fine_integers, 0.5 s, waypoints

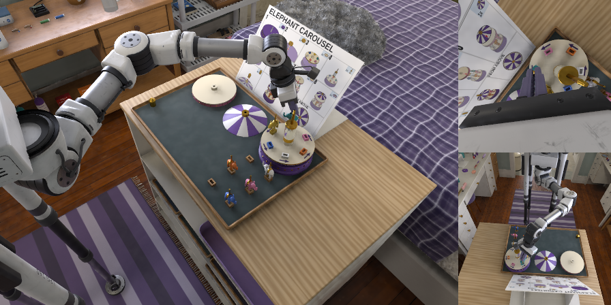R 909 -31 150, 31 -21 -93, -54 -84 0, 4. Base. Camera 364 -550 858, 32 53 -79, 86 -51 0
90912,-3077,14994,28547,-8434,5556,398,0,0,0

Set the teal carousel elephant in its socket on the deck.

90906,-3091,14408,28498,-8556,5548,1907,8,22,2
